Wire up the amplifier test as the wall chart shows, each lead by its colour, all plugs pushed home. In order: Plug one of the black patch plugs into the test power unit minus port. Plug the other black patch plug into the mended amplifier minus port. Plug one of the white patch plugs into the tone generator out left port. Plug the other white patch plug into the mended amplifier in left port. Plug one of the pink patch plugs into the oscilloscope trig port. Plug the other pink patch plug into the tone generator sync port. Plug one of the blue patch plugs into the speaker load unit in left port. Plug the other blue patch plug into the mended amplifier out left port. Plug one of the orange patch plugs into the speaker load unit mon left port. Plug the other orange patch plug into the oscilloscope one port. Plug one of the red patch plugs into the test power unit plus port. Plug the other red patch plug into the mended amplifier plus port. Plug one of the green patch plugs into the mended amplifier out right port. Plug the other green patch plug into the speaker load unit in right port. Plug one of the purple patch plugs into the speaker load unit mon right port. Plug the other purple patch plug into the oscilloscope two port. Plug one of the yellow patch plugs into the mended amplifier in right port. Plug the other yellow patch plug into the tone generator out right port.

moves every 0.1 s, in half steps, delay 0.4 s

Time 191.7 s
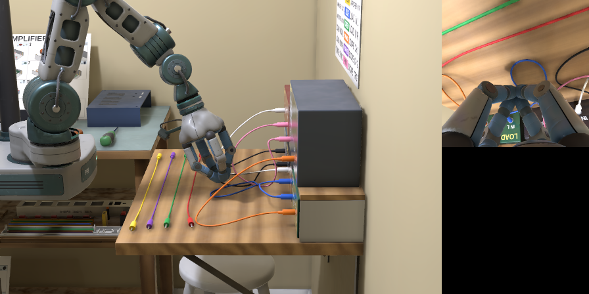C516 R498629653538591485586471542000t500490656i511500657m500509657r489500657e424521649

hold
hold
R496500520498486492500
R491502540497472486500
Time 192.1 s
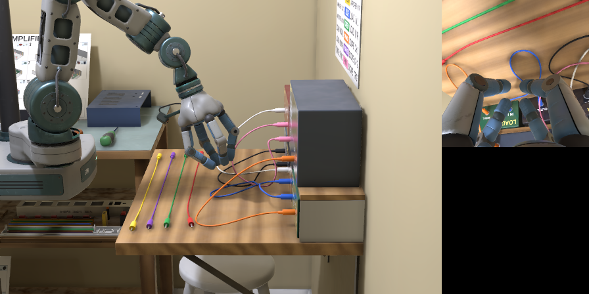C516 R498621653538591485586471542027t500477657i523500657m500523657r477500657e418519647

R487502551498466483500
R489502550498464483500
R488500548498464483500e473504496
R488500548498464483500e472506498
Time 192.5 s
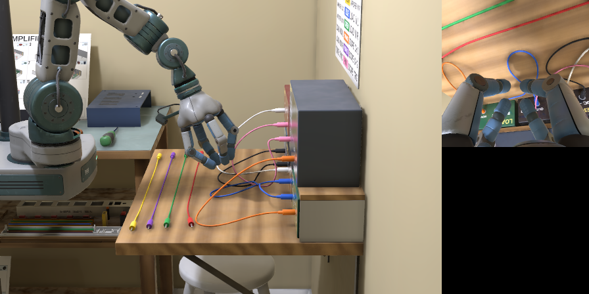C516 R498621656542590487582469547028t500476657i523500658m500524657r477500658e418519647

R487500549499464485500e478506500
R490502552499462489500e484504499
R490502552502462495500e490502498
R488500553501462497500e497500499
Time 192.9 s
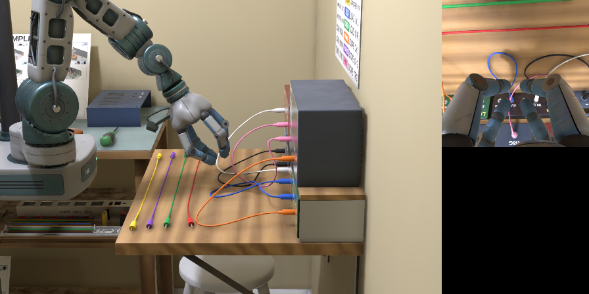C516 R496622667554584498563461567028t500476657i523500658m500524657r477500658e413519646

R491500554502460499500
R493500553501460502500
R492500551500460500500
R491500554500460500500
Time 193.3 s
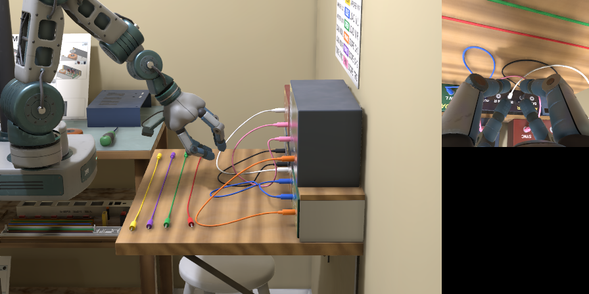C516 R494622678559580513540458581028t500476657i523500658m500524657r477500658e410520646

R491500554500460500500
R491500554501460502500
R491502554503462501500
R491502554502462499500
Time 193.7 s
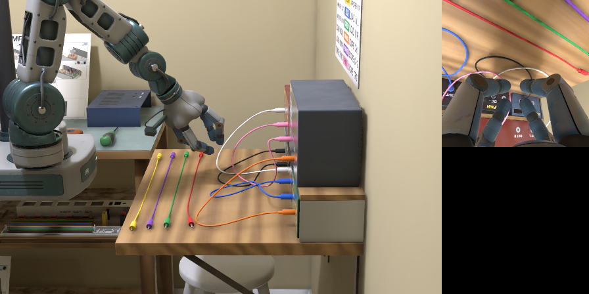C516 R492622690553580529515458590028t500476657i523500658m500524657r477500658e411520646

R491500554500460500500
R491500554500460500500
R493502553500460500500
R492500555501460502500
